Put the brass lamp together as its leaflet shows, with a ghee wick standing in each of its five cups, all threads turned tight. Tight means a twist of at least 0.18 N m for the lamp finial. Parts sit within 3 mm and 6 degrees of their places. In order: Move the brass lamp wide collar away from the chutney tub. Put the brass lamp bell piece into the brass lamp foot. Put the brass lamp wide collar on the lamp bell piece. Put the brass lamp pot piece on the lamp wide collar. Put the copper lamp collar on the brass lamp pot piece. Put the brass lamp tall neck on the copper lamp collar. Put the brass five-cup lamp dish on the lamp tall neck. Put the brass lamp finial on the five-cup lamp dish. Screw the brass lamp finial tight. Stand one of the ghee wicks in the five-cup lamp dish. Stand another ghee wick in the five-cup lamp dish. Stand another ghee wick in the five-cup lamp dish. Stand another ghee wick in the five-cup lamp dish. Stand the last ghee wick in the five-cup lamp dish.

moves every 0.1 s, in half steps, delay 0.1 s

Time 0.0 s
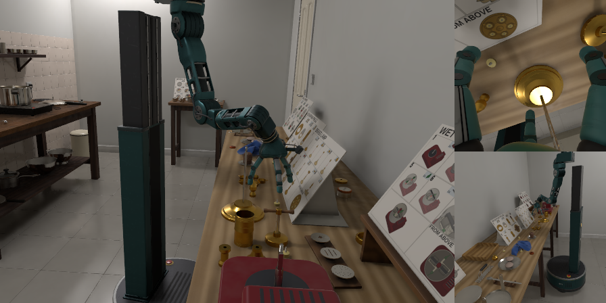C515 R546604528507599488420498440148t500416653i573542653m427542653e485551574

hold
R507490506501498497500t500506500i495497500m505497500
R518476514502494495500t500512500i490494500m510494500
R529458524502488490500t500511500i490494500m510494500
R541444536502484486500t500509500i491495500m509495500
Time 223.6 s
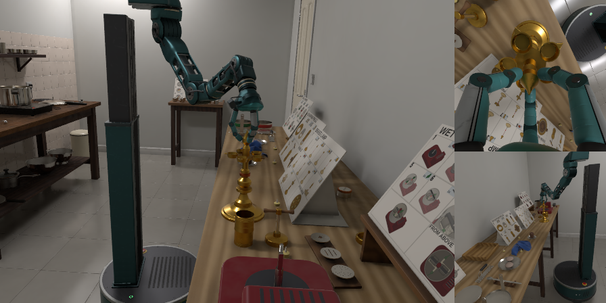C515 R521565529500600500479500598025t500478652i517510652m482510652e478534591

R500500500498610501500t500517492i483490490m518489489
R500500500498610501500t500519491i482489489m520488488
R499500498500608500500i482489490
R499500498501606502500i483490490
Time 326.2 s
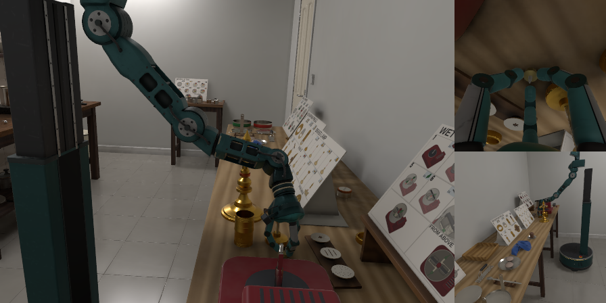C515 R549628463508600496472506596024t500480653i518510652m482510652e478547487

Rt500504500i498499500m502499500
Rt500505500i496498500m504498500
Rt500505500
Rt500505500i496498500m504498500
Rt500505500i496498500m504498500
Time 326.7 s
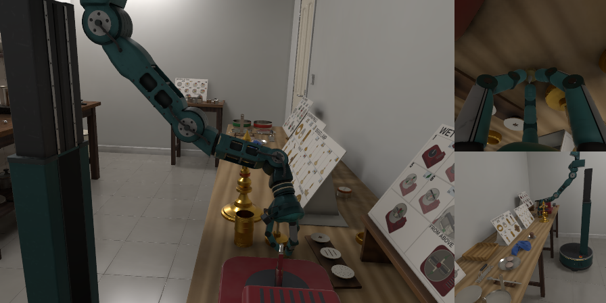C515 R549628463508600496472506596015t500485653i514508652m486508652e478547487

Rt500505500i496498500m504498500
Rt500505500i496498500m504498500
Rt500505500i496498500m504497500
Rt500505500i498499500m504497500
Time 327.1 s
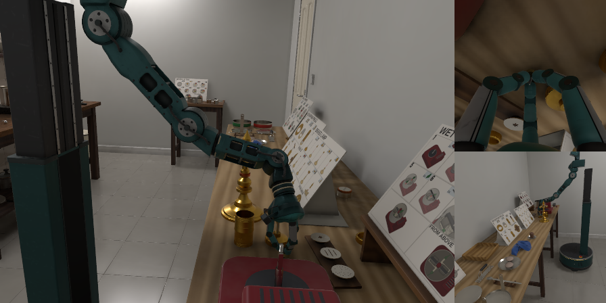C515 R549628463508600496472506596006t500491653i511506653m489506653e478547487

Rt500502499i497498499m503499499
Rt500505497i493496496m507496496
Rt500508495i490494494m511494493
Rt500506496i495497497m508495495
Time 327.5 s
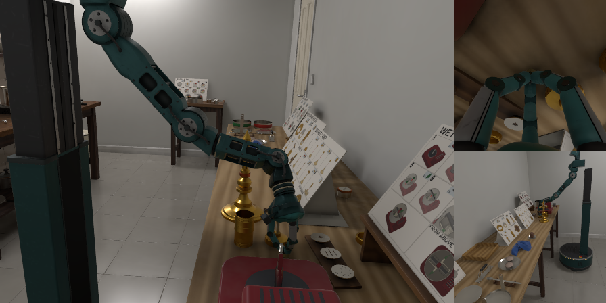C515 R549628463508600496472506596001t500492653i507504651m491505653e478547487

hold
Ri497498498
hold
hold
R500500500
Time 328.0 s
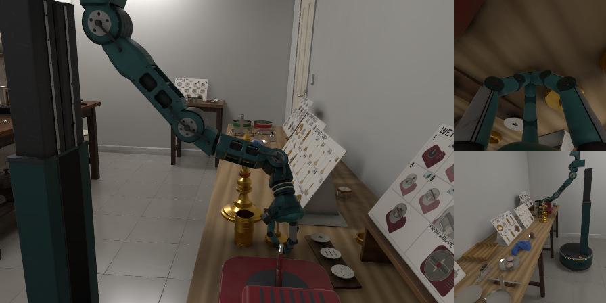C515 R549628463508600496472506596001t500492652i507504651m491505652e478547487

R500490500e497490499
R500472500e497474499
R500456500e496464500
R500450500e494464501
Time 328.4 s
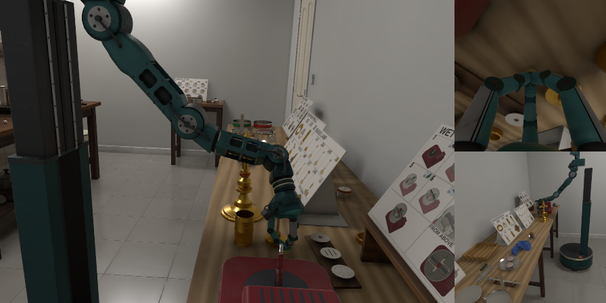C515 R549624463508600496472506596001t500492652i507504651m491505652e478545487

R500454500e496464500
R500460500m507495495e497462499
R500470500m507494495e502458499
R500486500m507494495e506464499
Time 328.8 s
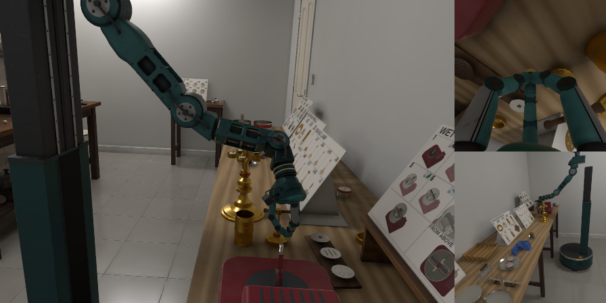C515 R548614463508600496472506596001t500492652i507504651m491505652e477534487

R500496500m507494495e504484500
Rm507494495e500498500
Ri497498498m507494495
Ri497498499m507494496
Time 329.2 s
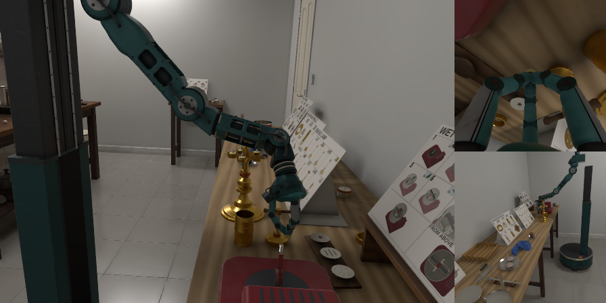C515 R548613463508600496472506596001t500492652i507504651m491505652e478532487

R500498500m507494496
R502482504496496500500i497498499m507494496
R506460508489492501500m507494495
R508438521483488501500m507494495
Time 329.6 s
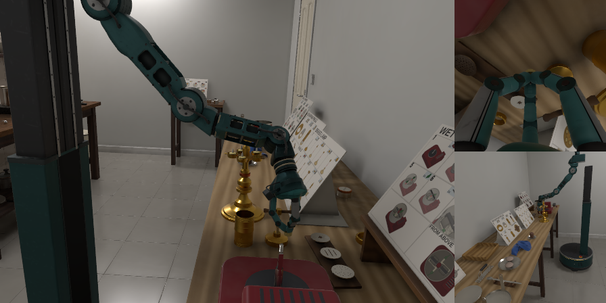C515 R549609464508599493469509595001t500492652i507504652m491505652e476534488

R503424534481484502500t500506497i497498498m507493495
R496418546481480502500t499507496i496497497m508493494
R490418558484478503500t499508496i494496497m509492494
R485424567489480501500i494496497m510491494
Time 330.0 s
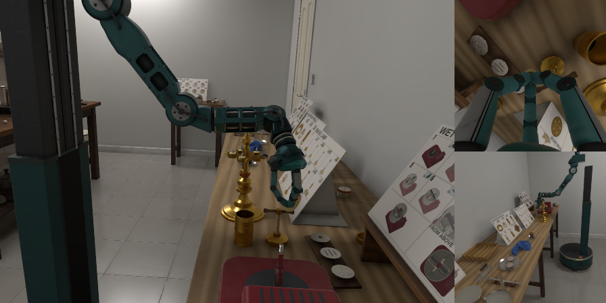C515 R549591473508598480456521587001t500493652i507504651m491505652e470538495

R482430573497482499500m510491494
R481434576504482498500t499508496m510491493
R481436576510482498500t499508496m510491493
R480440578513482498500t499508496m510491493
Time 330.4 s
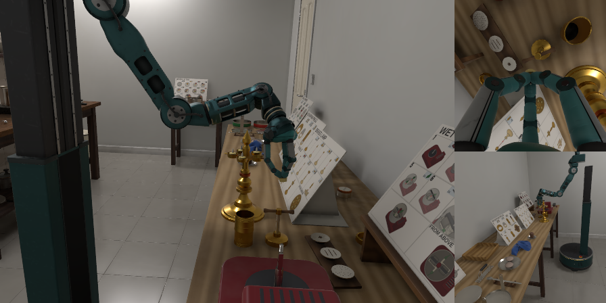C515 R545576489513598483445521581000t500493652i507504652m491505652e465541500

R477444582513480500500t499508496m510491493
R472452584512476503500t499508496m510491493
R466460587512474506500t499508496m510491493
R462472582511474508500t499508496m510491493
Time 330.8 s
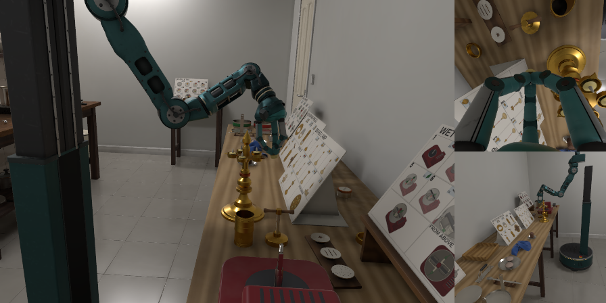C515 R539566508514599494431514571000t500493652i507504652m491505652e463542505

R460484574511476508500t499508496i495497497m510491493
R465494557508482507500t499508496m510491493
R473498537505488506500t499508496m510491493
R486500518t499507496i497498498m508492494
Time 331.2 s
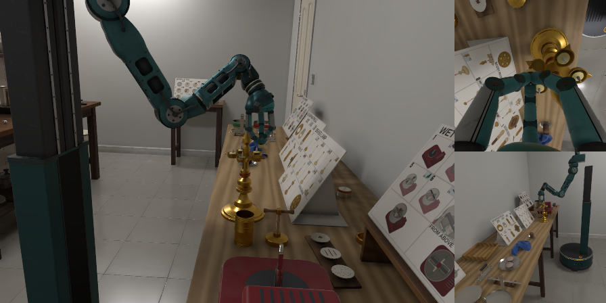C515 R532563520510600501422507562001t500493652i507504652m491505652e461542508

R496500506t499506497i499499499m507493495
Rt499506497m507493495
Rt499506497m507493495
R500502500t499506497i498498499m507493495
R499518498501498502500t499506497m507493495
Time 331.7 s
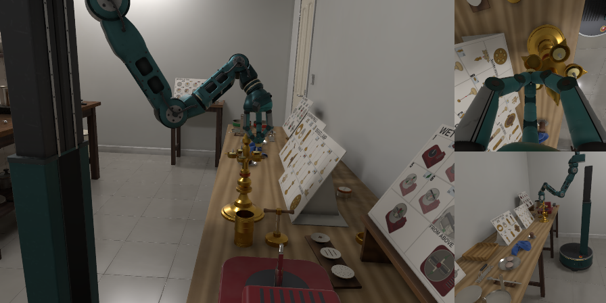C515 R530564522509600502421506561001t500493652i508505652m491505652e460542509

R496536497499498503500t499506497m507493495
R496542497t499506497m507493495
R500538500498500501500t499506497m507493495
R500530500t499506497m507493495
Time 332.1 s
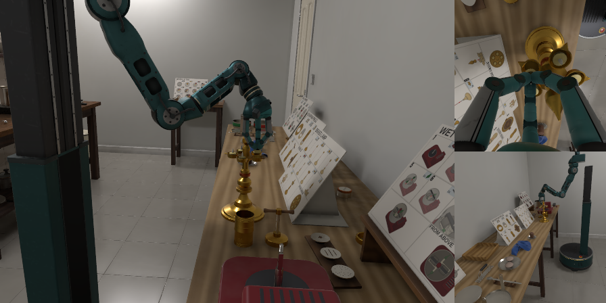C515 R530571522507600501420505560001t500493652i508505652m491505652e458544507

R500522500t499506497m507493495
R500512500t499506497m507493495
Rt499506497m507493495
Rt499506497m507493495
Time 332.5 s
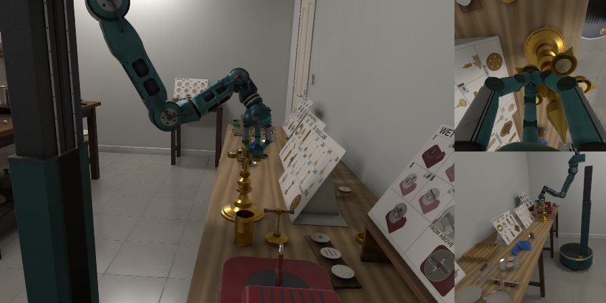C515 R530575522507600501420505560001t500493652i508505652m491505652e457544507

Rt499506497m507493495
Rt500505497m505494496
Rt500502499i499499500m502498499
Rt500499500i501500500m499500500
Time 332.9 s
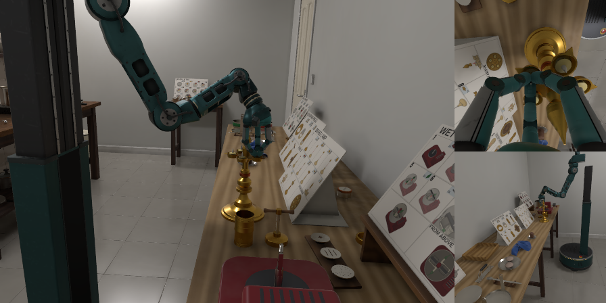C515 R530575522507600501420505560001t500493652i508505652m491505652e457544507

Rt500499500
Rt500498500i502501500m499501500
Rt500498500i503502500m498501500
Rt500494500i505503500m495503500
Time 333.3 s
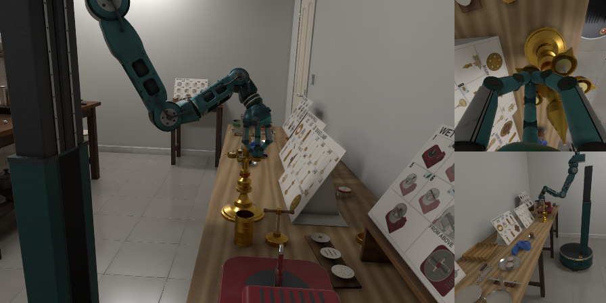C515 R530575522507600501420505560005t500490652i509505652m489506652e457544507

Rt500490500i508505500m493504500
Ri506504501
R500500500
Rt500498500
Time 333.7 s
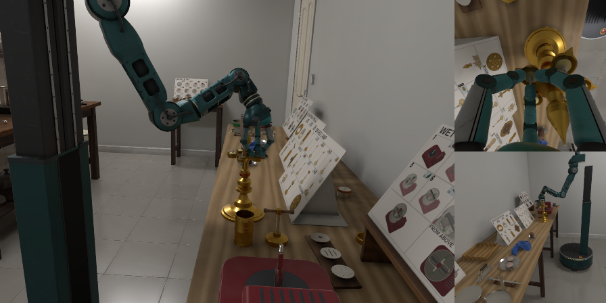C515 R530575522507600501420505560021t500481652i516509652m483510652e457544507

hold
R500498500
R500482500
R500464500
R499448498
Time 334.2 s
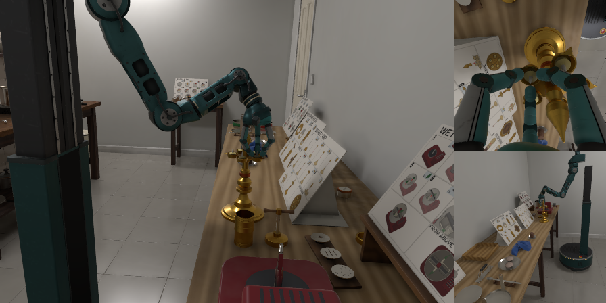C515 R530572522507600501420505560023t500480652i517510653m482510652e458544508

R498438496501500497500
R493424494503502492500
R482414495505502487500
R461416503507500483500
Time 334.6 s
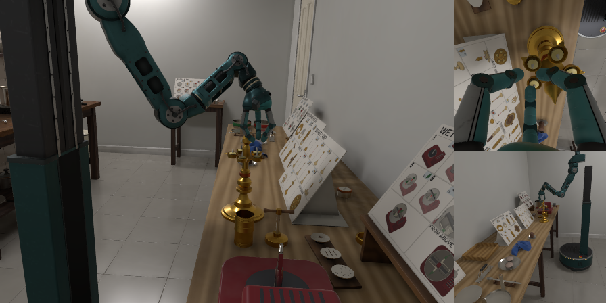C515 R529557521512599502421508561023t500480652i517510653m482510652e461542509

R442428512510496480500
R431446517511494477500
R430462516509492476500
R440476509505494482500
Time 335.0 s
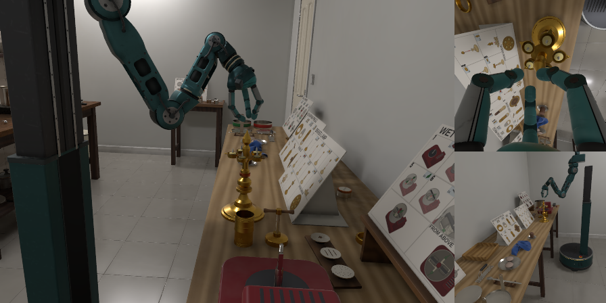C515 R519544523526596509421515560023t500480652i517510653m482510652e456544510

R457486503504494489500
R479494501
hold
hold
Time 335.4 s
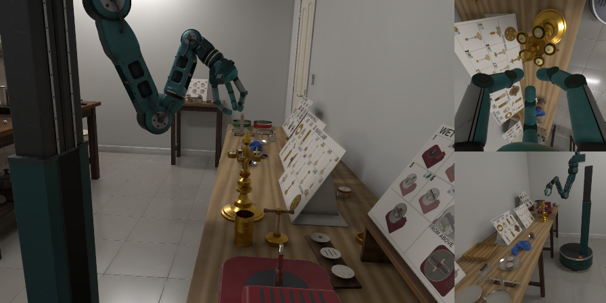C515 R509539525535593514421522557023t500480652i517510653m482510652e448547509

hold
hold
hold
hold
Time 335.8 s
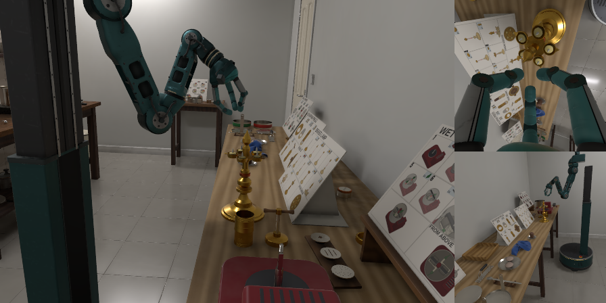C515 R509540525535593514421521557023t500480652i517510653m482510652e448547509

hold
hold
hold
hold
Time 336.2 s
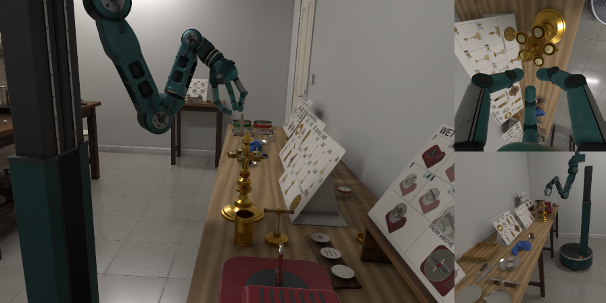C515 R509540525535593514421521557023t500480652i517510653m482510652e448547509

hold
hold
hold
hold
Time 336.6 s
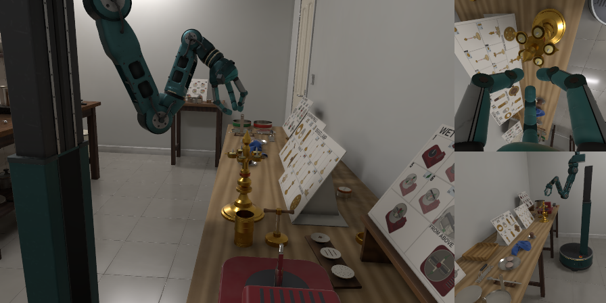C515 R509540525535593514421521557023t500480652i517510653m482510652e448547509

done
